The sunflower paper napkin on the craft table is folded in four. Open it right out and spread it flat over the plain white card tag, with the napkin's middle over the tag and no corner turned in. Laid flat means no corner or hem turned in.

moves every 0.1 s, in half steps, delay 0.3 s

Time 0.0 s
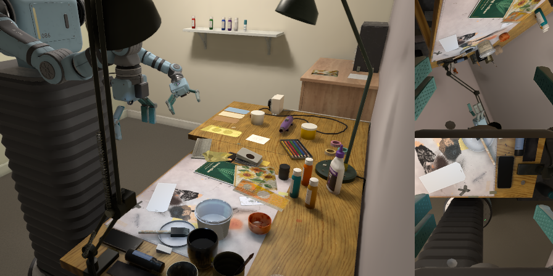C524 R454585450500600500456500410120e401546471 L478616592527550418592461506120e409560642

hold
L504498499498498501500
L519492495495488504500
L545482490486474508500
L575470485473456514500
L603458484458440520500
L623446486444428528500
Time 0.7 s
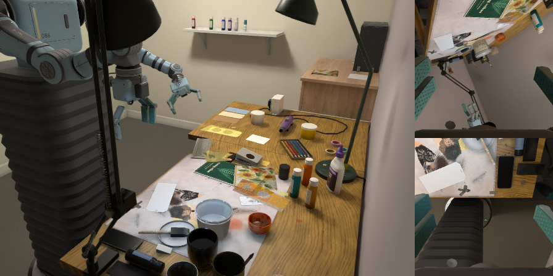C524 R454585450500600500456500410120e401546471 L481615592531548418592463513120e409560642

L640434494425416537500
L643428508406412543500
L642428518387410548500
L635440523369412553500
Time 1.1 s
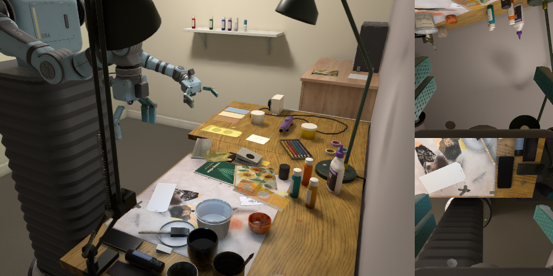C524 R454585450500600500456500410120e401546471 L504605589560528426579493561120e413565635

L619454519354416555500
L597474504345422556500
L579490478339428555500
L558498447341434555500
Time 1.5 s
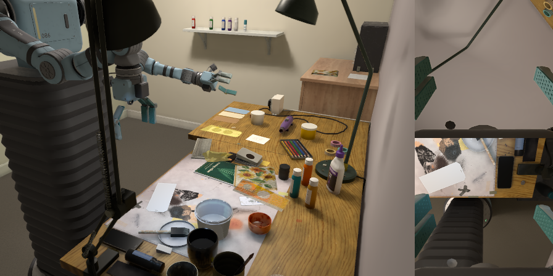C524 R454585450500600500456500410120e401546471 L534591592592508462519577561120e422570621

L538502419345440556500
L516506387352444556500
L499500363366450556500
L482488355385458555500
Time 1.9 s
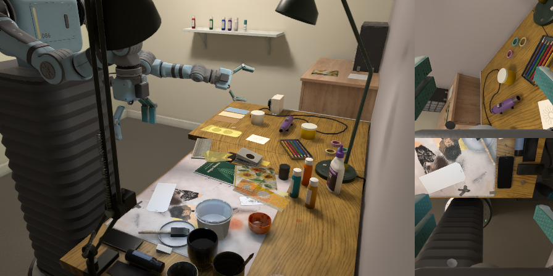C524 R454585450500600500456500410120e401546471 L550590586597525495476582447120e434569601

L471476359403466554500
L463470369421474551500
L464470392439482542500
L468472415455486533500
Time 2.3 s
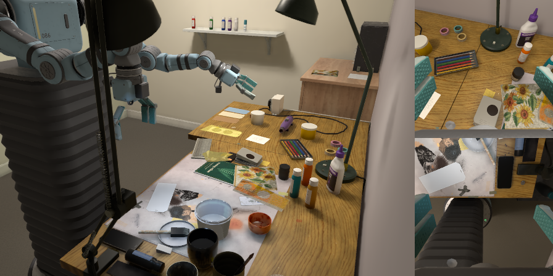C524 R454585450500600500456500410120e401546471 L549589557582556488491492401120e443560582

L476478444472492525500
L486488471485498514500
hold
hold
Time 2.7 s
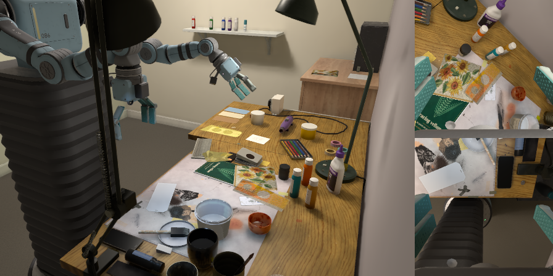C524 R454585450500600500456500410120e401546471 L541583535566570473513453413120e447552572

hold
hold
hold
R498506501e500508500 L500506500e500508500
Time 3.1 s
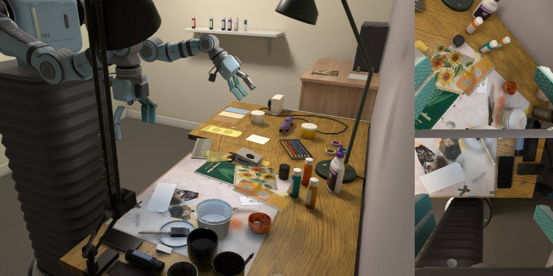C524 R454585450500600500456500410120e401546471 L540582533563571470515450415120e447550570

R498516501e500516500 L500516500e500518500
R500526500e500526500 L500526500e500528500
R502532499e500534500 L500532500e500536500
R500542500e500542500 L500540500e500542500
R500550500e498546501 L500550500e498546501
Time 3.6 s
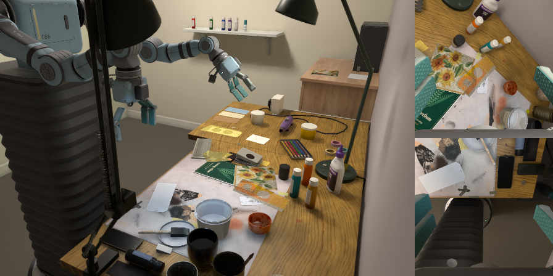C524 R454586450500600500456500410120e401548471 L540584533563571470515450414120e447551570

R500550500e498546501 L500552500e498546501
R500542500e500544500 L500542500e500544500
R498544501e500546500 L500544500e500544500
R498544501e500546500 L500544500e500546500
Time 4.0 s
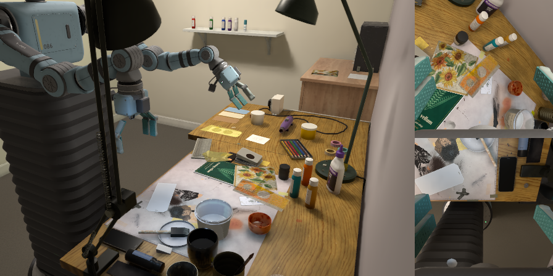C524 R454597450500600500456500410120e401559471 L540595533564571470515450414120e447562570

R500542500e500544500 L500542500e500546500
R500544500e500544500 L498544501e498546501
R500542500e500542500 L500542500e498544501
R500542500e500542500 L500542500e500544500
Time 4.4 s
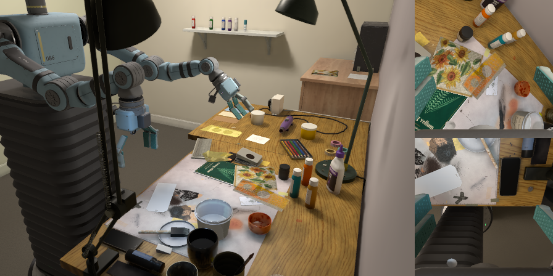C524 R454606450500600500456500410120e401567471 L540604533564571470515450414120e447569570

R500544500e500544500 L500544500e500544500
R500544500e500544500 L500544500e500544500
R498544501e500544500 L500544500e500546500
R498542501e500544500 L498542501e498546501
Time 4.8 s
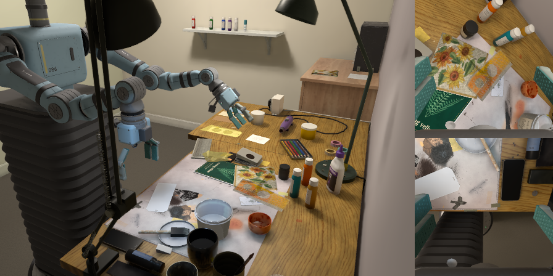C524 R454616450500600500456500410120e401576471 L540613533564571470515450414120e447579570

R500542500e500542500 L498542501e498544501
R500542500e500542500 L500542500e500542500
R500542500e500542500 L500542500e500542500
R500540500e500542500 L500540500e500542500
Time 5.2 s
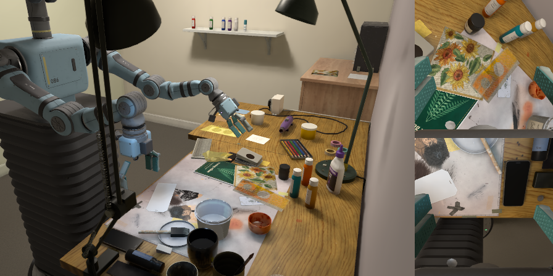C524 R454625450500600500456500410120e401586471 L540623533564571470515450414120e447589570

R500542500e500542500 L500542500e500544500
R498544501e500546500 L500544500e500546500
R498540501e500542500 L500540500e500544500
R500532500e502538499 L500530500e500540500
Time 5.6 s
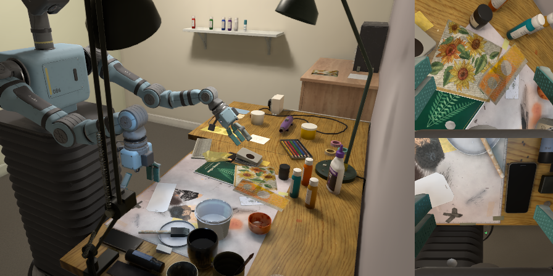C524 R454634450500600500456500410120e401595471 L540632533564571470515450414120e447598570

R500522500e502526499 L498522501e500532500
R500512500e500514500 L500510500e500516500
Le498502501
L498502501
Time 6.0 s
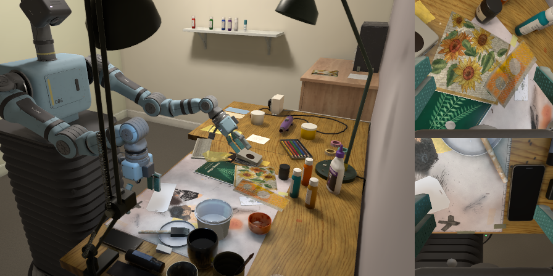C524 R454643450500600500456500410120e401604471 L540641533563571470515450414120e448607570

hold
hold
hold
L498506501500500500490
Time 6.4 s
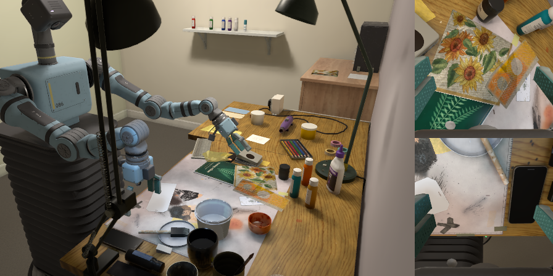C524 R454644450500600500456500410120e401606471 L540642533564571470515450414120e448609570

L498510499500500500472
L496514499
L494518500500500500464
L494520502
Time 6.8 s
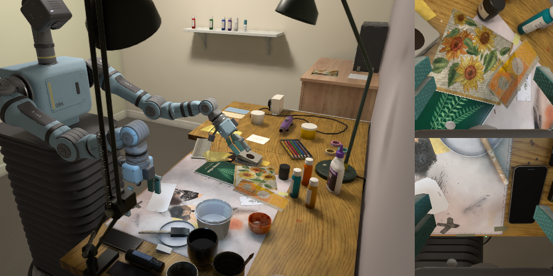C524 R454644450500600500456500410120e401606471 L540643533564571470515450414117e447610570

L496520501500500500481
L494520502
L494520500500500500473
L496518499
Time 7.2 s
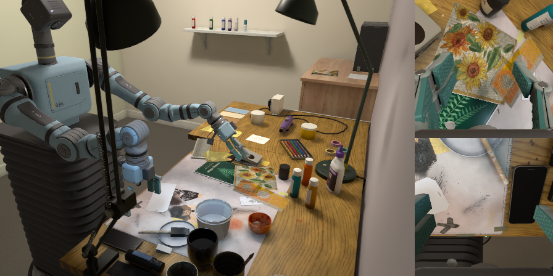C524 R454644450500600500456500410120e401606471 L539646533564571470515450414073e446612571

L496518499500500500482
L496520501
L496520501
L496520501
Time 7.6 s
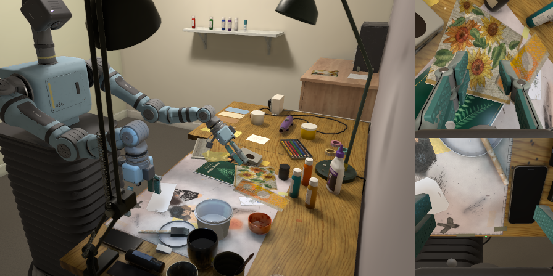C524 R454644450500600500456500410120e401606471 L538651533563571470515450414032e445614571

L498520501
L500516500
L500510500
L500506500
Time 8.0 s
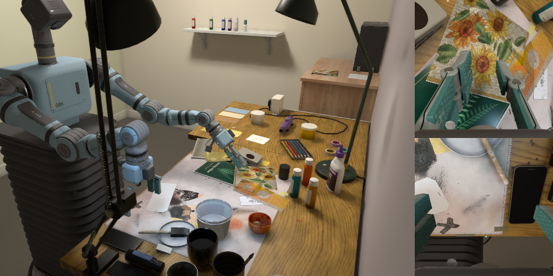C524 R454644450500600500456500410120e401606471 L538655533563571470515450414032e444615571

hold
hold
hold
L500504500
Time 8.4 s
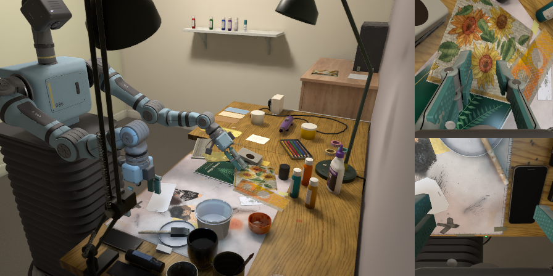C524 R454644450500600500456500410120e401606471 L538657533564571470515450414031e444615571

L500508500
L500510500
R500500500 L500512500
L499512498
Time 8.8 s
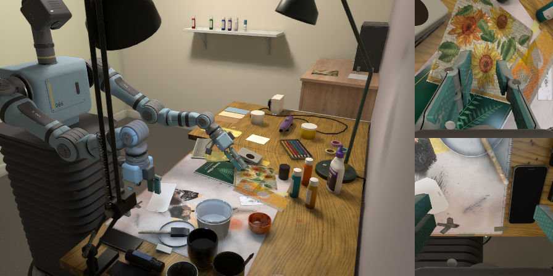C524 R454644450500600500456500410120e401606471 L538657533564571470515450414031e444615571

hold
L499508498500500500497
hold
hold
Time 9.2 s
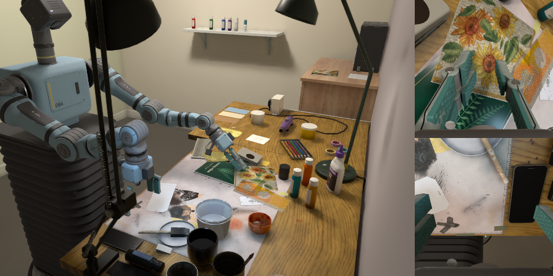C524 R454644450500600500456500410120e401606471 L538658533564571470515450414030e444615571

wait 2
L494502500
L484502500
L475504499
L468504498
